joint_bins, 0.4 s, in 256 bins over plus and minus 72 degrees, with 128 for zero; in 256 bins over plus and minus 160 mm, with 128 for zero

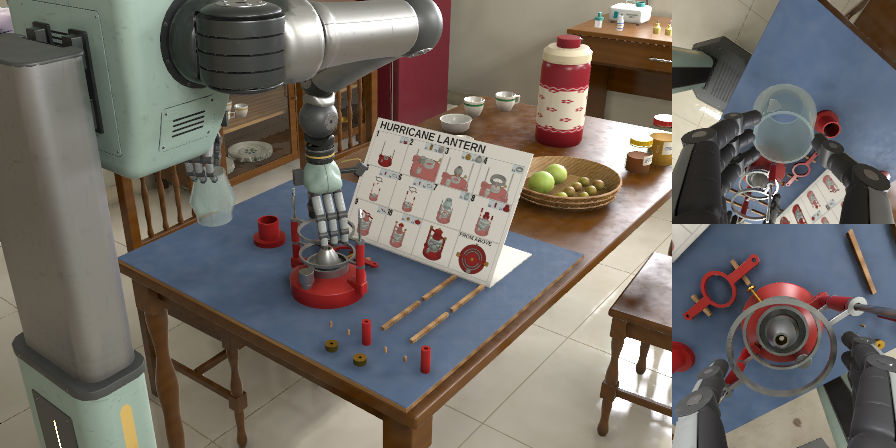R joints 88 8 -118 93 -62 -4 -64, 462 -8 170, 0 0 -100, -51 -86 0, 126, tips 0 -72 145, 23 70 147, 0 71 147, -23 79 144. L joints 96 55 -114 128 -72 -9 9, 392 257 256, 0 0 -100, 88 47 0, 61, tips 0 39 145, 23 -33 147, 0 -39 147, -23 -33 146. Torso joints 890. Base. Camera -575 -951 863, 68 59 -44, 65 -76 -3

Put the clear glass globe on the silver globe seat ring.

130 153 135 158 127 128 160 255 128 127 128 128 129 128 128 128 128 128 141 119 158 110 125 132 128 155 170 92 128 128 128 128 128 128 128 128 128 128 128 128 128 128 128 128
